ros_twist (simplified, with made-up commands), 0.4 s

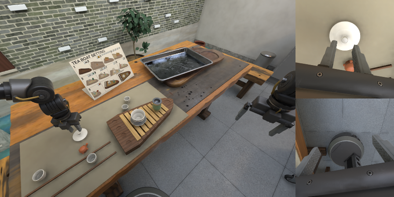R 400 -431 231, 0 0 -100, -59 -81 0, 110. L 442 403 76, 0 0 -100, 16 -99 0, 33. Base. Head 1 46. Camera 130 2 658, 69 2 -72, 3 -100 0

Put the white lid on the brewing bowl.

right_twist: {linear: {x: 0.000, y: 0.000, z: 0.000}, angular: {x: 0.00, y: 0.00, z: 0.00}}
right_gripper: {position: 0.110}
left_twist: {linear: {x: 0.003, y: 0.001, z: -0.063}, angular: {x: 0.00, y: 0.00, z: 0.00}}
left_gripper: {position: 0.033}
cmd_vel: {linear: {x: 0.000, y: 0.000}, angular: {z: 0.000}}
head: {pan: 0.00, tilt: 0.00}
